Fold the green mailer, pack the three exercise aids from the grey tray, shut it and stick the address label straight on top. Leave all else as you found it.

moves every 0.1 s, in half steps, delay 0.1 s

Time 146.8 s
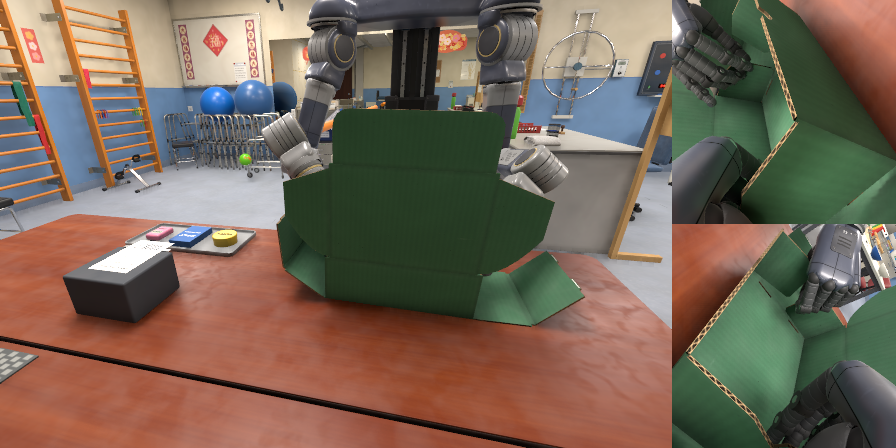C522 R504566385492594467595497470010t515530625i521554626m504556626r488557621l472605602e478542478 L560574372488584447599509492000t514465608i520452607m507455559r490457556l478458551e608547467

Rt500505500r500496500
Rt500505500r500496500
Rt500502499i500497499r500495500
Rt502516494i499489496m500494497r500498499l500499501
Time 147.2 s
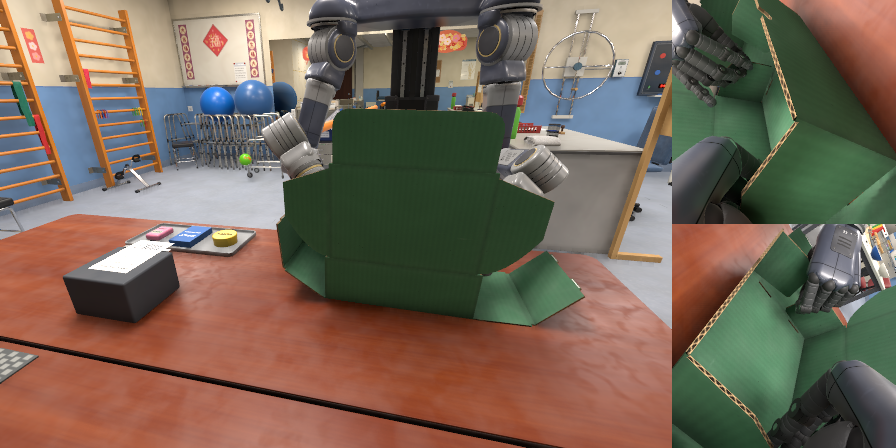C522 R505566385492594467595497470002t515535625i521551626m504552626r487553622l472605602e478542478 L560574372488584447599509492000t514465608i520452607m507455559r490457556l478458551e608547467

Rt504530486i498482492m500491495r501495498
Rt505538479i497479489m501489493r501493497l500498501
Rt505537480r501494497l500498501
Ri498479489m500489494r501494497l500497501
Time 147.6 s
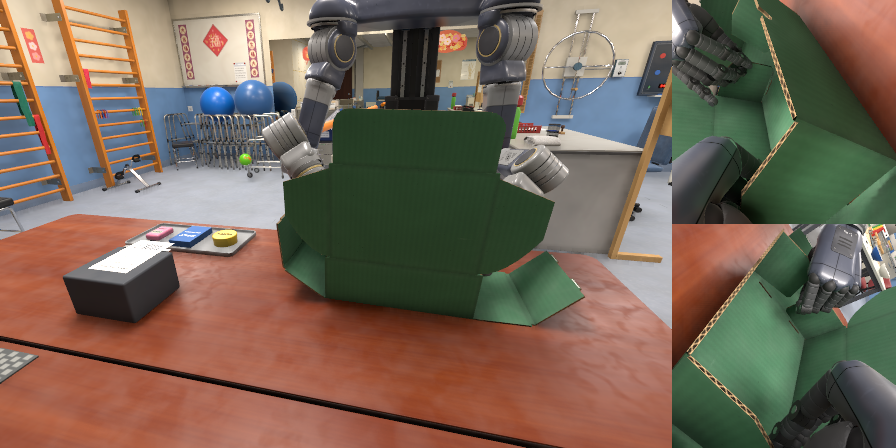C522 R505566385492594467595497470000t515537624i521548625m506550625r487552622l472601604e478542478 L560574372488584447599509492000t514465608i520452607m507455559r490457556l478458551e608547467

Rt504527488i498485493m498492496r501495498
Rt501508497i499495498m500498499r500499500l500502499
Rt500499500i500501500m503501500r500501500 Lt508477482i503514489
Rt500498500i500502500m501502500r500502500l500506497
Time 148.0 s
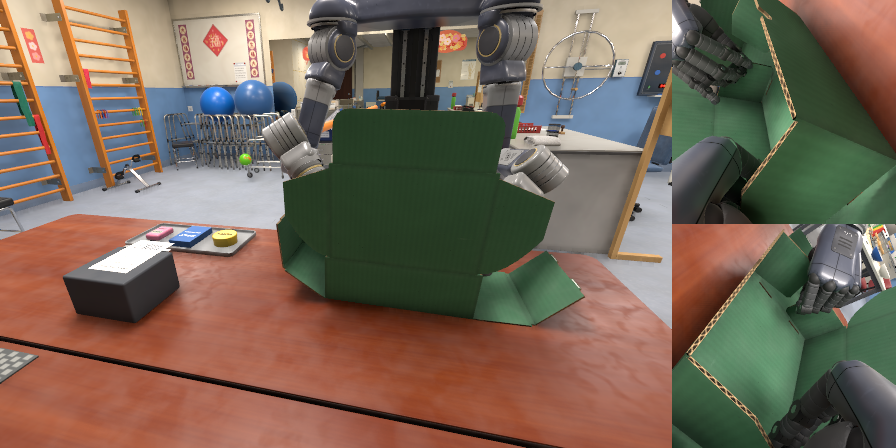C522 R505566385492594467595497470000t514535624i521548625m505550625r487552622l472598606e478542478 L560574372488584447599509492000t514465608i520452607m507455559r490457556l478458551e608547467

Rt500498500i500503500m501503500r500503500
Rt500497500i500505500m501505500r500505500l500504497
Rt501495500i500511500m500508500r500508500
Rt501497500m498507500r500505500l499500500
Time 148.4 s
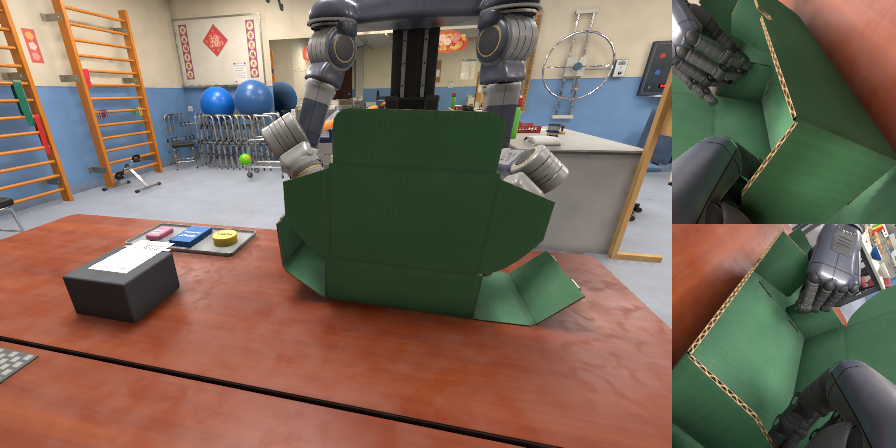C522 R504566385492594467595497470007t514532624i521553625m507555625r487557622l472602603e478542478 L560574372488584447599509492000t514465608i520452607m507454559r490457556l478458551e608547467

Rt500501500r500504500l500499501
Rl500498501
Rt500502500l501497502
Rl500496502
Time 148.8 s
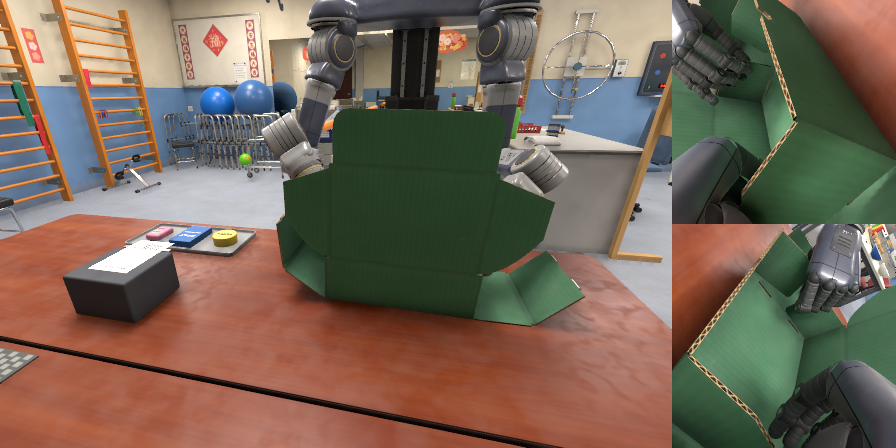C522 R504566385492594467595497470014t515532624i521561625m505561625r487562622l472600605e478542478 L560574372488584447599509492000t514465608i520452607m507454559r490457556l478458551e608547467

Rl500495502
Rl500496502
R500500500499498502500l501495502
R498502493499496502500l501496501
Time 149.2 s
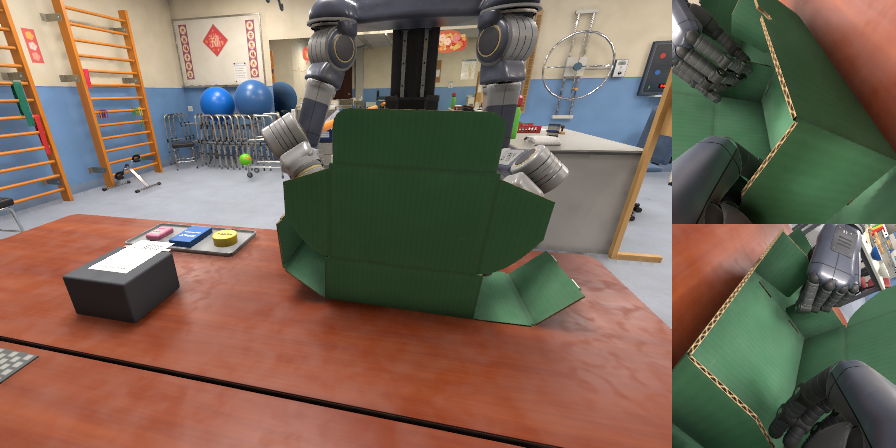C522 R504566385492594467595497470014t515532624i521561625m505561625r487562622l472593608e478542478 L560574372488584447599509492000t514465608i520452607m507454559r490457556l478458551e608547467

R496506488500494500500l500497501
R495508485500492500500l500496500
R494506487499492502500l500496500 Lt509477482
R496502492l500493500
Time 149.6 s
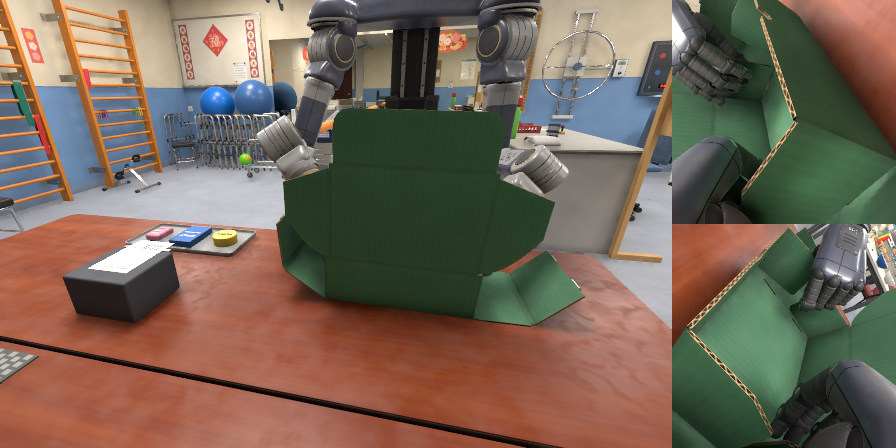C522 R503567382493594467597498475014t515532624i521561625m505561625r487562622l472587609e476541476 L560574372488584447599509492000t514465608i520452607m507454559r490457556l478458551e608547467

R501500498500498500500
Rl500494500
Rl501492500
Rl501492500
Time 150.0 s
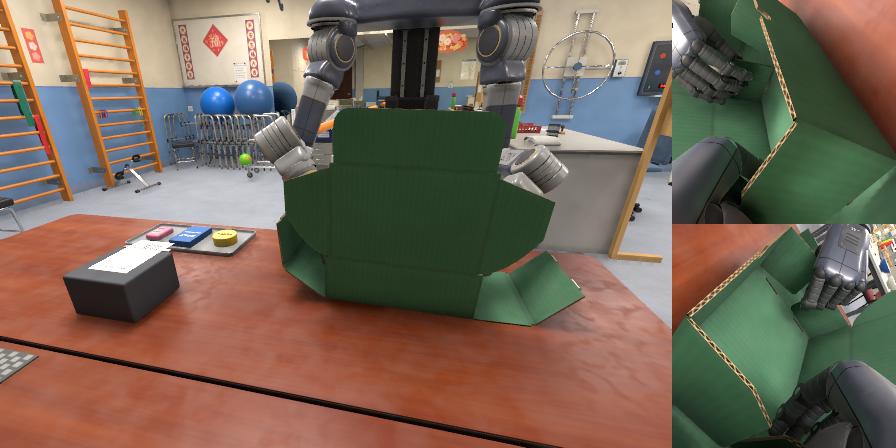C522 R503567382493594466597498476014t515532624i521561625m505561625r487562622l472579609e475540474 L560574372488584447599509492000t515465608i520452607m507454559r490457556l478459551e608547467

Rl500492500
Rl500494500
R501500503l500493500
Rl500494500
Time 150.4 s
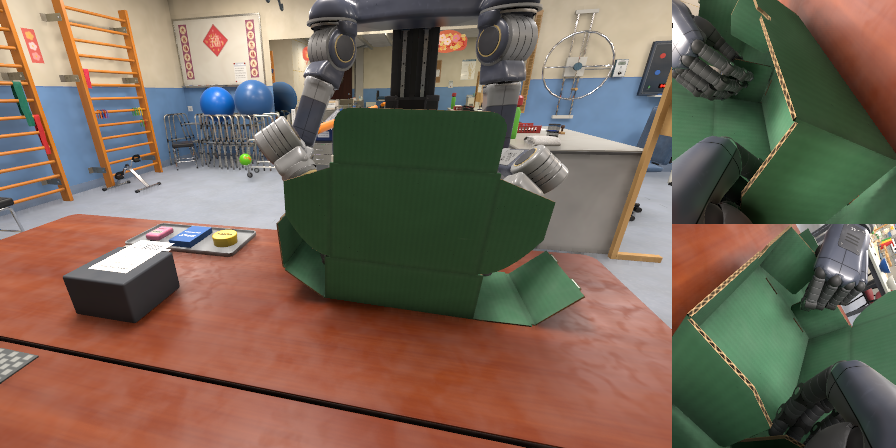C522 R503567382493594466597498476014t515532624i521561625m505561625r487562622l472569609e475540474 L560574372488584447599509492000t515465608i520452607m507454559r490457556l478458551e608547467

R502500501
Lt509477481i503513490
Rr501498500l500499500
Rt500504500i500496500m499495500r501494500l500495500
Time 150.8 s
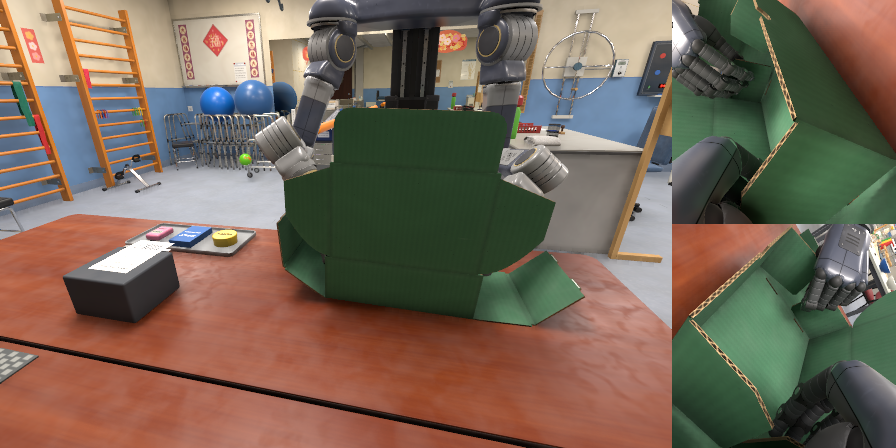C522 R503567382493594466597498476014t515532624i521561625m505561625r487562622l472564609e475540475 L560574372488584447599509492000t515465608i520452607m507454559r490457556l478458551e608547467

hold
Rt500504500i500496500m500495500r500494500l501494500
Rt500504500i500496500m500495500r500494500l501494500
Rt500504500i500496500m500495500l500495500
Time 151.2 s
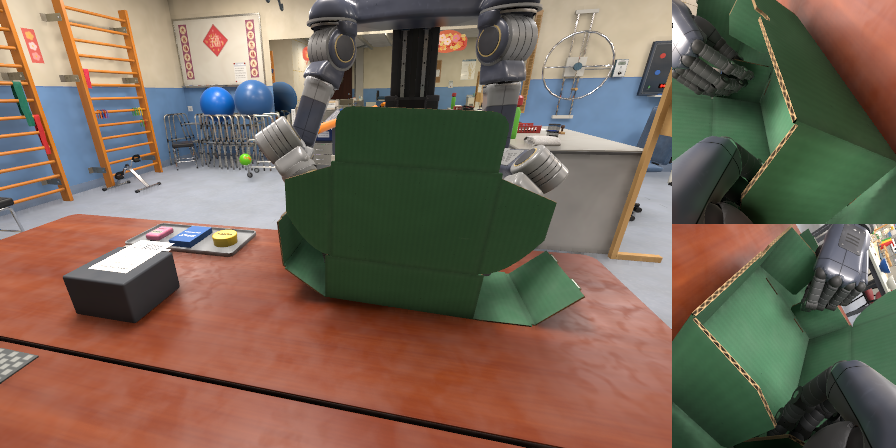C522 R503567382493594466597498476005t515536624i521557625m504555625r488555622l472558609e475540475 L560574372488584447599509492000t516465607i520452607m507454559r490457556l478458551e608547467

Rt500501500i500496500m500496500r500499499l500496500
Rt500499500i500495500m500500499
Rt502517494i499494497m501495497r500497498l500496500
Rt504532485i499487493m501492495l501498499
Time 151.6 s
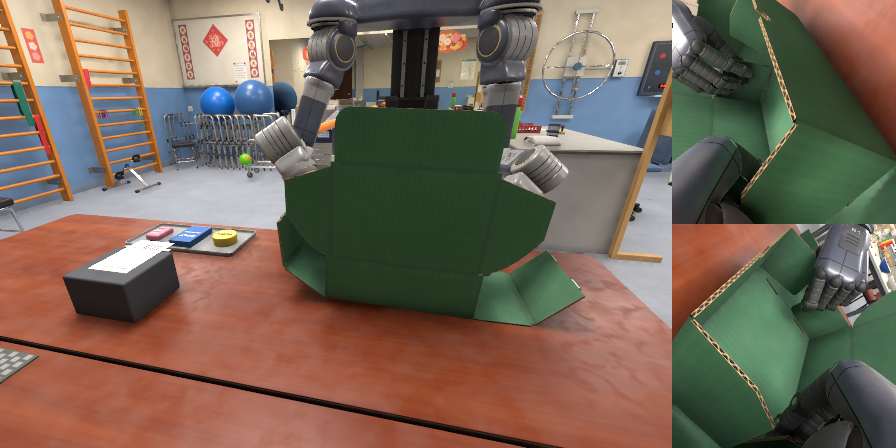C522 R503567382493594466597498477001t515536625i521552625m504553625r488553622l472554610e475540474 L560574372488584447599509492000t516465607i520452607m507454560r490457556l478458551e608547467

Rt506540478i499483490m501489495r501495498l501497499
Rt505537479i498482490m501489494l501496499
Ri499481490m501488494r501494498l501497499
Rt505535480l502497499
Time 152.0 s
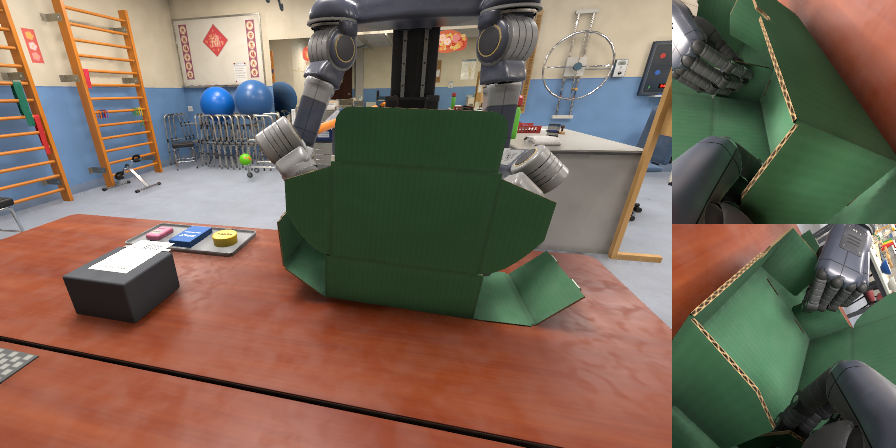C522 R504568382493594466597499477000t516541624i521553625m506553625r488553621l472553610e475540474 L560574372488584447599509492000t516465607i520451607m507454560r490457556l478459551e608547467

Rl501497499
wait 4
R497502501t504535480m498487493r501494497l502497499
R497506503
R498510506
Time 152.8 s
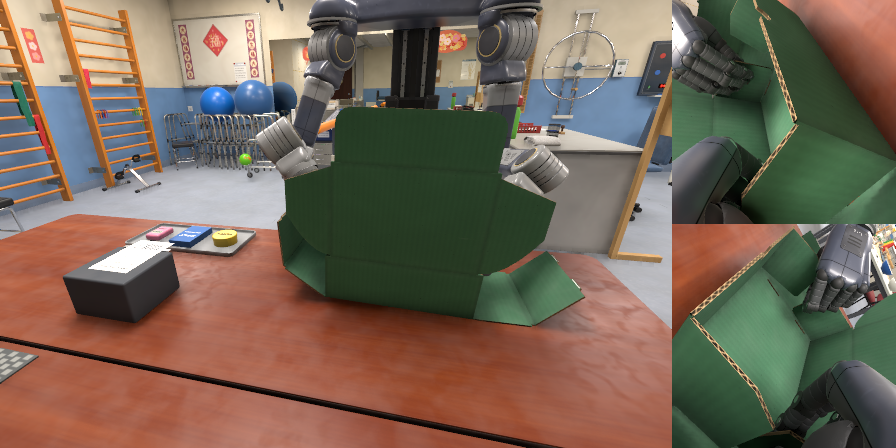C522 R504568382493594466597499477000t516541624i519552624m508552625r488552621l472552610e475540474 L560574372488584447599509492000t516465607i520452607m507454560r490457556l478458551e608547466

R499512508
R498510506
hold
hold
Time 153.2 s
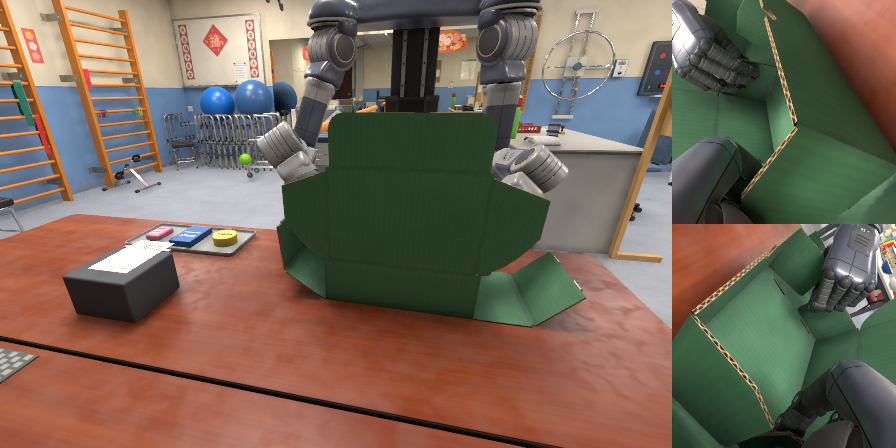C522 R504570383493594466597499477000t516541624i520552624m508552625r488552621l472551609e476541476 L560574372488584447599509492000t516465608i520452607m507454560r490457556l478458551e608547467

Rm497486492r500495498l503498499
R499504502
R499506502m498487493
R499510502t506535480i500481490m501489494l501499499
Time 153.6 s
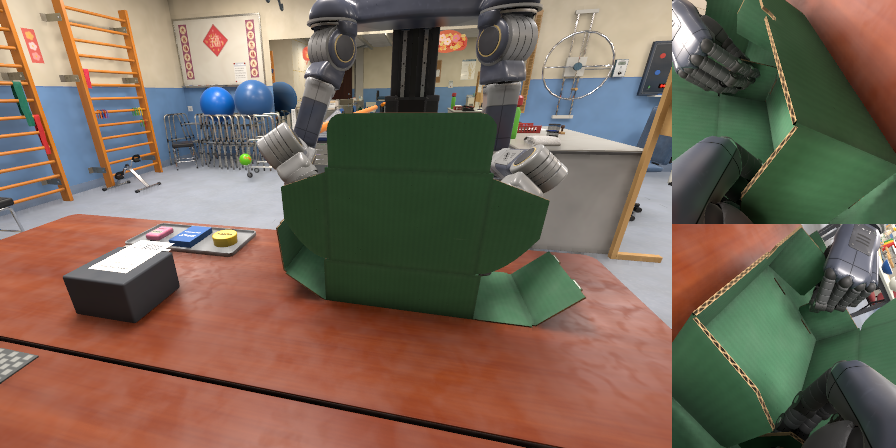C522 R504570383494594466597498477000t515541624i519553624m504552625r487552621l474551609e477541476 L560574372488584447599509492000t516465608i520452607m507454560r490457556l478458551e608547467

R499512502m502490495r501494498l500499499
L501510498
Ri498482491m500489494
R499510502
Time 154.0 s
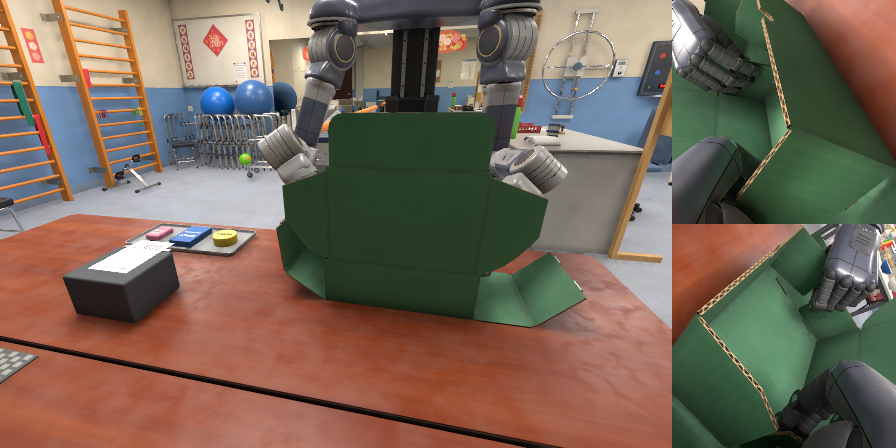C522 R504571383493594466597498477000t515541624i522552624m505552625r487551621l474551609e477541477 L560574372488584447599509492000t516465608i520452607m507454560r490457556l478458551e608547467

hold
Rr502493497l499500500 Lt506481487i503511492m499501502
R499512502 Lt501493496i501504497m500500501
Lt498502501i500500499m501500500
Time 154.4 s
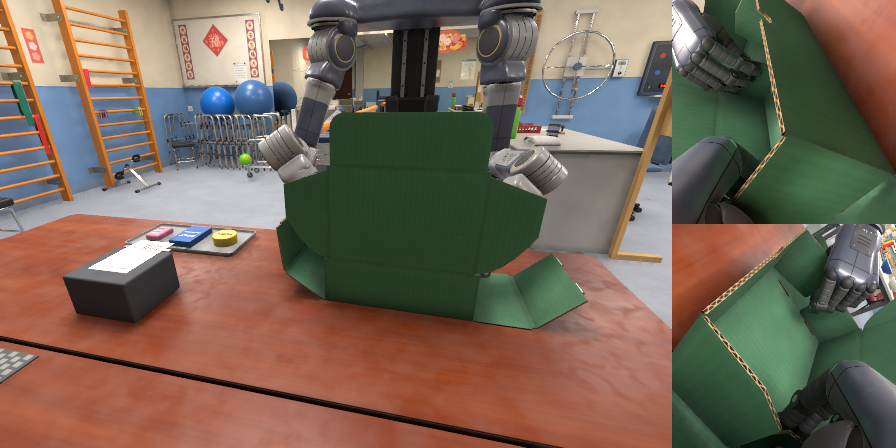C522 R504571384493594466597498477000t516541624i521553625m505552625r488551621l474551608e477542477 L560575372488584447599509492000t518464607i519451608m507454561r490457556l478458551e608547467

R497512501r501495497 Lt498503500i500498500
Lt499504501i500497501
Lt500505500i499495501m500501501r500500501
R499512502 L499498502t500509500i498485500m499502506r500501502l501502503
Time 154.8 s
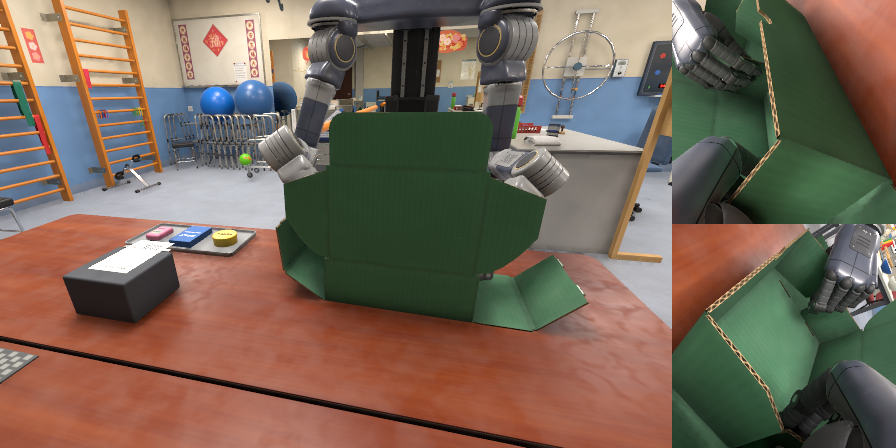C522 R504571383493594465597498477000t516541623i521553625m505552625r488551621l473551609e477542477 L560576372488585449599510492002t516468608i519449609m508454561r490457556l478458551e608547466

Rr500496498 L501486504t500510499i498485499m499502508r500502506l501502505
L501472504t501510500m499503508r500501504l500501504
L501462503t501503499m499500507r500503504
L499456502t501497500m499500505r500502504l500500502
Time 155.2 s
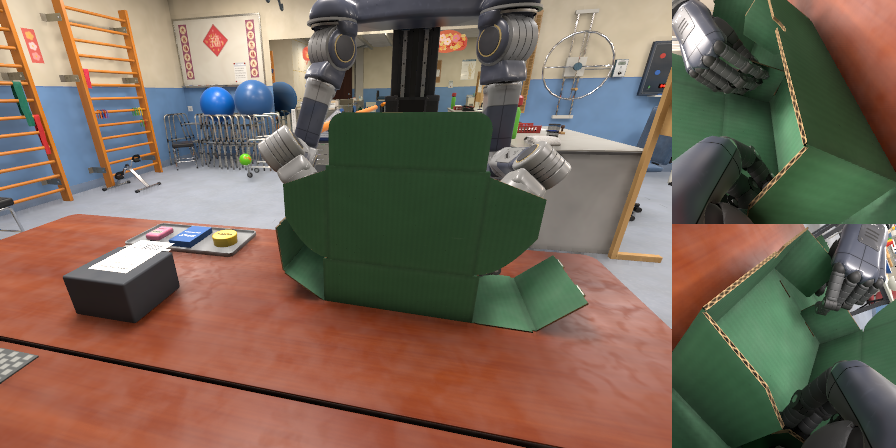C522 R504571383493594465597498476000t515541623i521553625m505552625r488551621l473551609e477542477 L560571373488585449599510492019t517480607i517433608m507457570r490459561l478460556e608547466

L500456500493502502500t500494500
L499462497485502501500t500496500m500500501
L500478494477504500500r500499501l500500502
L499494491470506502500r500499501
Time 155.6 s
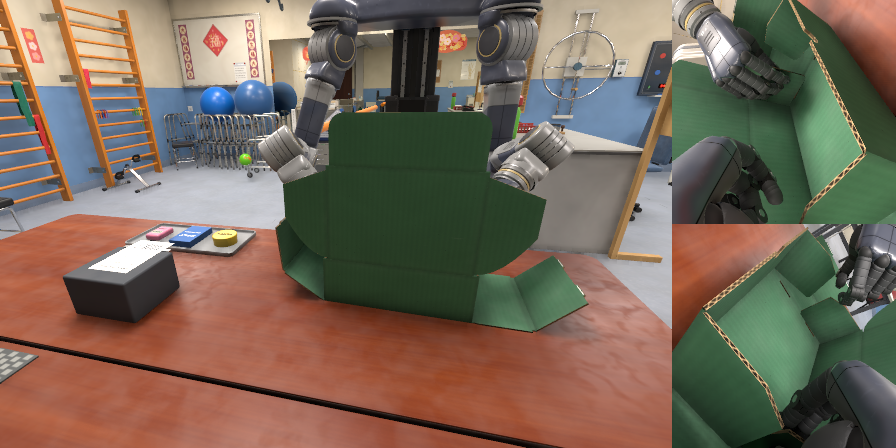C522 R504571383493594466597498476000t515541623i521553625m505552625r488551621l473551609e477542477 L560563372486580442599510490015t517474607i517433608m506457574r490461564l478461557e608547465

L500500489467506503500r500499501
L501500490466506501500l501500501
L500500489466508501500
L500502489465508502500
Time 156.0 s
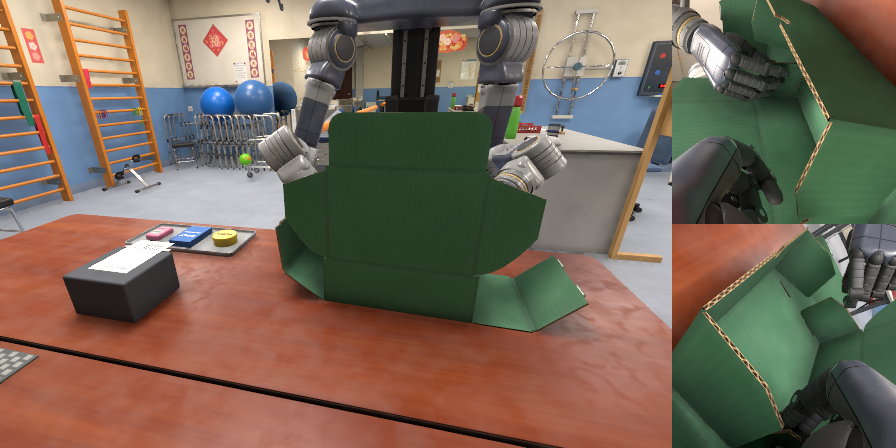C522 R504571383493594466597498476000t515541623i521553625m505552625r488551621l473551609e477542477 L560562369482563425598508483014t517474607i517433608m506457574r490460566l479461559e605547472

L500502489465506502500
L500500489468506501500
L501502492472506501500
L501502492476504502500
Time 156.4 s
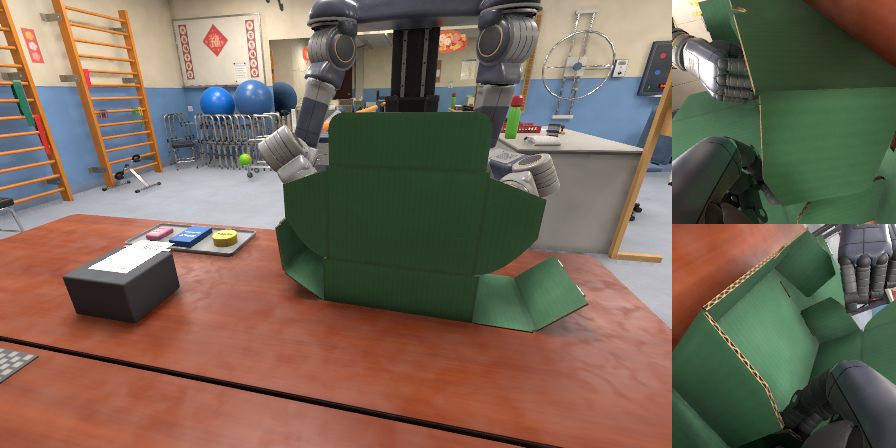C522 R504571383493594465597498476000t515541623i521553625m505552625r488551621l473551609e477542477 L560561366476542412597505476014t517474607i517433608m506457574r490460566l479461559e602547477

L499500496485502501500
hold
hold
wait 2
L497498503
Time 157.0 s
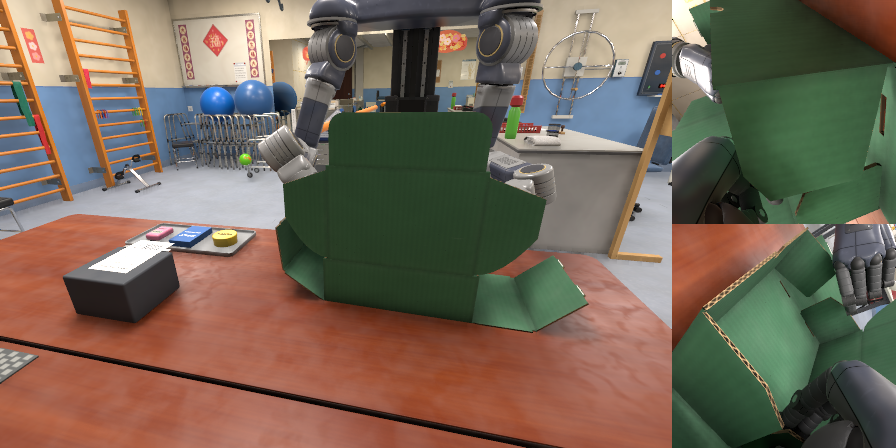C522 R504571383493594466597498476000t515541623i521553625m505552625r488551621l473551609e477542477 L560561365475534409597503475014t517474607i517433608m506457574r490460566l479461559e602546478

hold
L497500503
Rt504534481m500490495r501495498
hold
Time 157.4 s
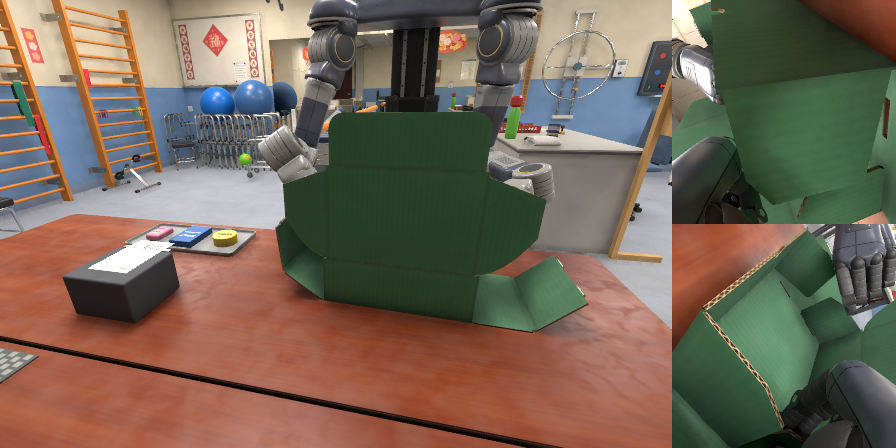C522 R504571383493594466597498476000t515541623i521553625m505552625r488551621l473551609e477542477 L559561365475534409597503475014t517474607i517433608m506457574r490460566l479461559e601546479

hold
L503508499500508500500
L506516496500514500500
L506516489500510500500
Rm501491496 L503512486500506500500
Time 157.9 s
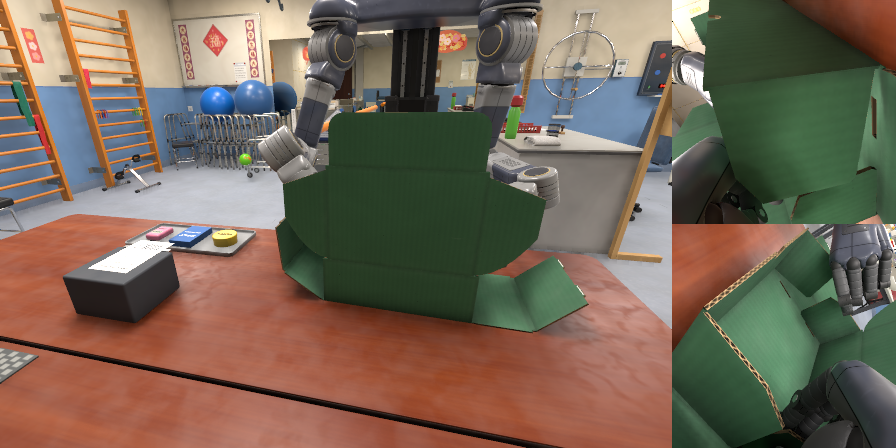C522 R504571383493594466597498476000t515541623i521553625m504552625r488551621l473551609e477542477 L559563365470534411595503469014t517474607i517433608m506457574r490460566l479461559e603547476

L498508487
L497508486
L495508485
Rm500490495 L495506485500500500500
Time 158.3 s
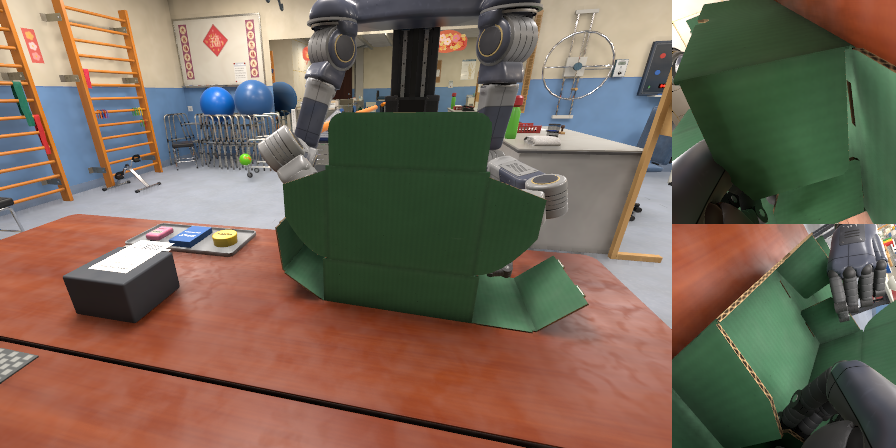C522 R504571383493594466597498476000t515541623i521553625m505552625r488551621l473551609e477542477 L559565362468534412594503467014t517474607i517433608m506457574r490460566l479461559e605547472

L497510490
L499512496
Rm501491496 Lm500500501
hold
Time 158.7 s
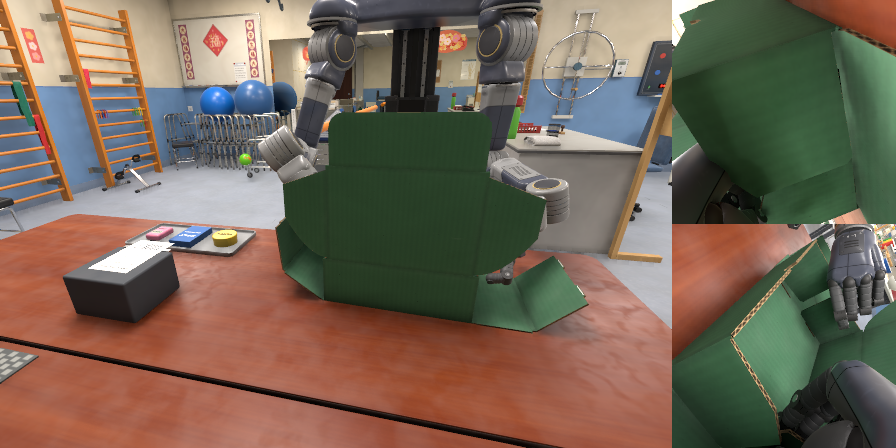C522 R504571383493594466597498476000t515541623i521553625m503552625r488551621l473551609e477542477 L558566359468535412594503467014t517474607i517433608m506457573r490460566l479461559e606547469

hold
Rt502518492i499490496m501495498r501497499 L500514500m500500502
Rt499500500i500499500m500499500r500499500 L500518500
Rt500499500i500501500m500501500r500501500l500502500
Rt500498500i500503500m499503500r500503500l500503500
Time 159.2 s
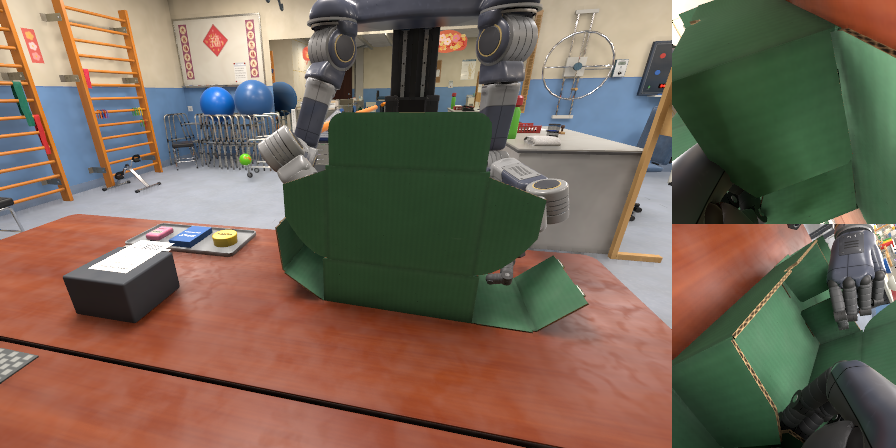C522 R504571384493594465597498476000t515540624i521554625m504552625r488551621l473551609e477542477 L558566359468535412594504467014t517474607i517433608m506457573r490460566l479461559e606547469

Rt501497499i500503499m500504499r500504500l500505500 L499518502m500500503
R502498501t501492500i500508500m500510500r500510500l499508500
R503478503t500484501i500516501m500514500r500516500l500514501
R505460504t500482501i500518501m500517500r500518500l499517501
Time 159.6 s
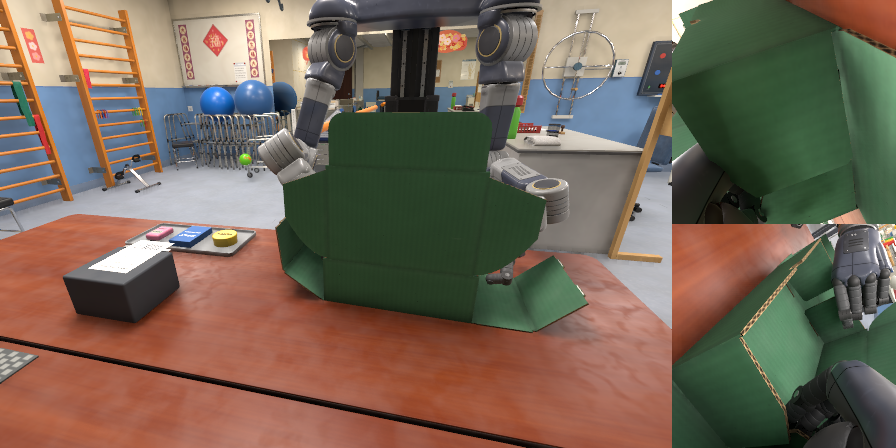C522 R504573384493594466597498476008t515535623i521559625m503558625r488557621l473557608e478542477 L558566359468535412594504467014t517474607i517433608m506457573r490460566l479461559e606547469

R507452505m501513500r500514500l499513501
R508446507t500493500l500511500 Lm500500504
R507432511
R506422513503500497500
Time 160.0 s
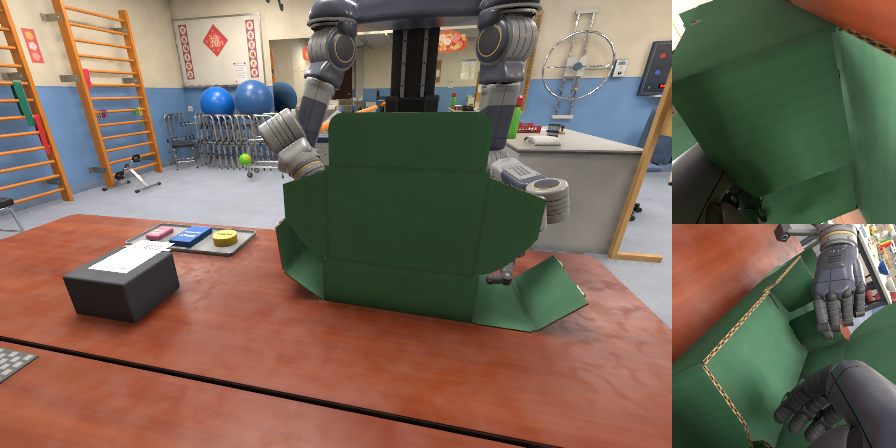C522 R505562385493594466597498476043t515518624i521576626m504576625r488576621l472576610e476541476 L558566359468535412594504467014t517474607i517433608m506457573r490460566l479461559e606547469

R498434512514498490500
R486450510524496481500r500501500
R480462508525494477500e465470468
R476468508525494477500
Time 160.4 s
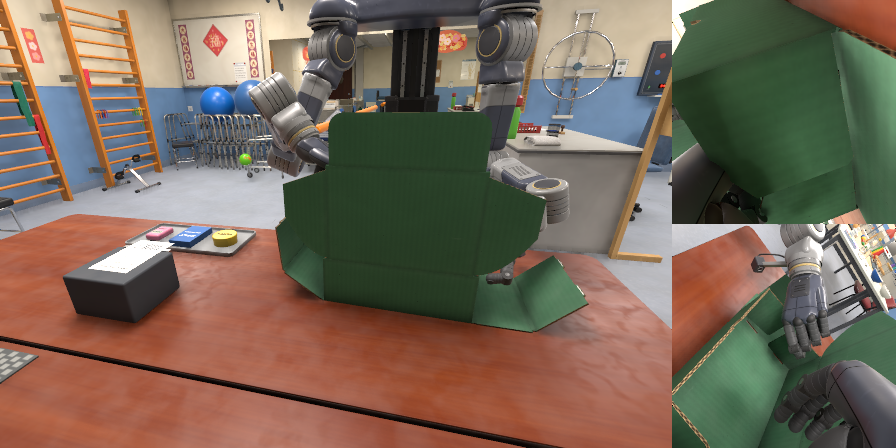C522 R505549388499596473597495477045t515517624i521576626m504577625r488577621l473579610e470536469 L558566359468535412594504467014t517474607i517433608m506457574r490460566l479461559e606547469

R462474512524496475500 Lm501499504
R448480515520496473500
R427492521511496476500 Lm500499504
R409506523503498480500
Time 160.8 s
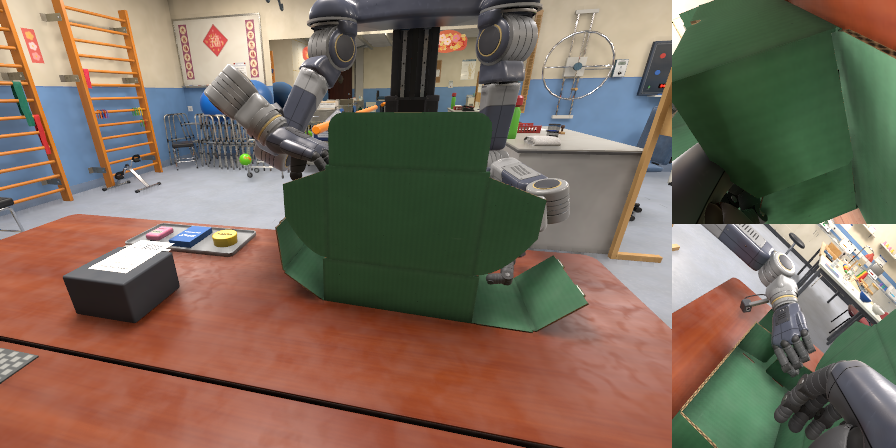C522 R497542392521597492595477479045t515517624i521577626m504577625r488578621l473579610e464531465 L559566359468535412594504467014t517474607i517433608m507457574r490460566l479461559e606547469

R402514524499500480500
R406520524497500480500e465486526
R429534519495500479500e469486523
R453542513497500480500
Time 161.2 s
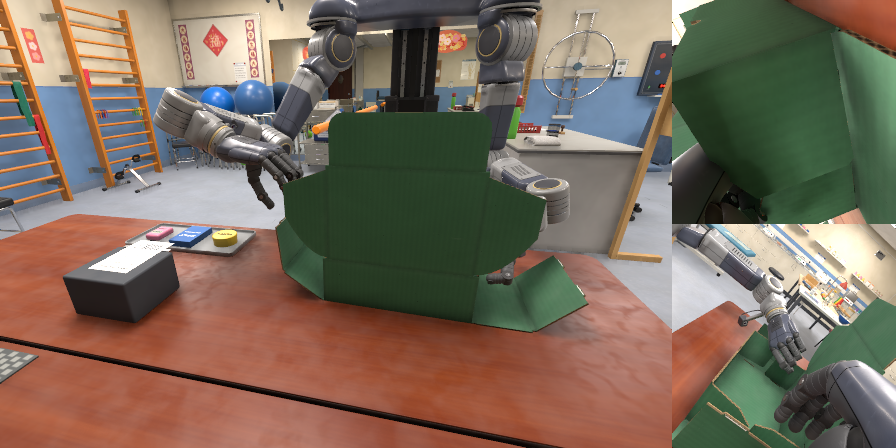C522 R476544398537592492590462480045t515517624i521577626m504577625r488578621l473579610e459530470 L559566359468535412594504467014t517474607i517433608m506457574r490460566l479461559e606547469

R479528505498500489500
R496510499
hold
R503500499
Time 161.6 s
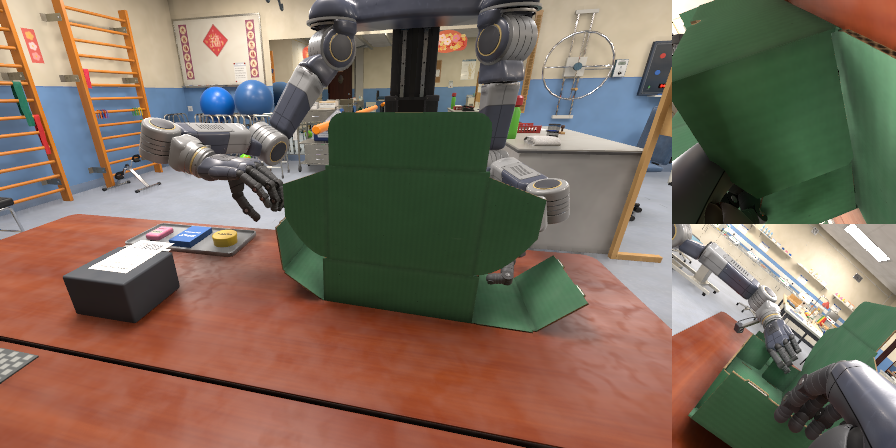C522 R470550400546588489586452481045t515517624i521577626m504577625r488578621l473579610e457529472 L559566359468535412594504467014t517474607i517433608m506457574r490460566l479461559e606547469

hold
hold
R501498498
R501498496
hold
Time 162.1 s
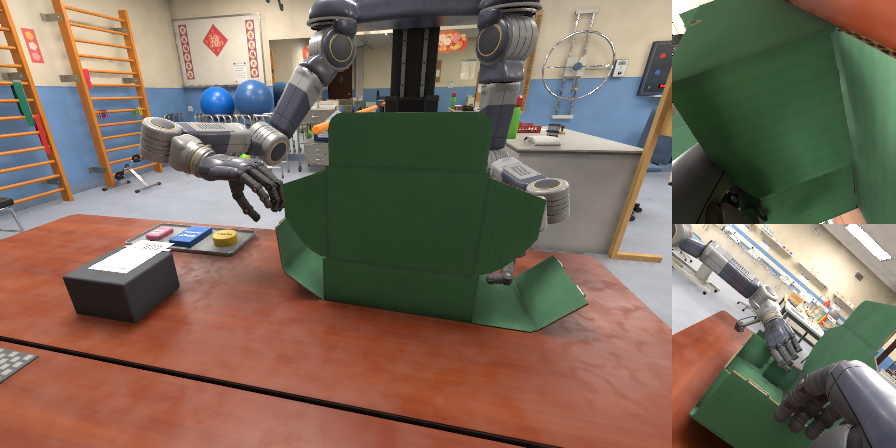C522 R470550399546588489586453481045t515517624i521577626m504577625r488578621l473579610e457529472 L559566359468535412594504467014t517474607i517433608m506457574r490460566l479461559e606547469

hold
Lm499499503
hold
R507514498501500498500 L498520499
R517536495500500494500 L499522502
